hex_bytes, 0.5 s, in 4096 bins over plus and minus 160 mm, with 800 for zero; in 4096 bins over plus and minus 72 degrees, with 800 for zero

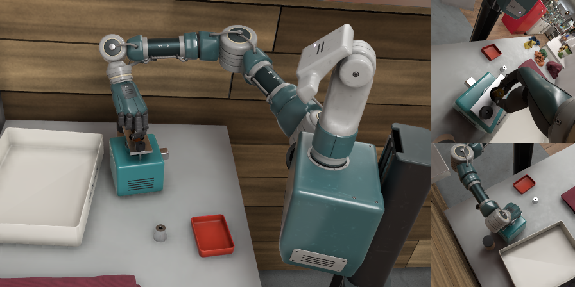R -132 782 1081, 0 100 -2, 53 -2 -85, 15, tips 17 29 124, 23 62 126, 5 56 124, -10 43 56, -22 42 51. Base. Camera 953, 6 59 80, 99 -11 0

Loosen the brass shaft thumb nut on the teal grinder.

81C7F480D80C804389FF58017EF8088008008008008008008008008008008008007FF8007FF
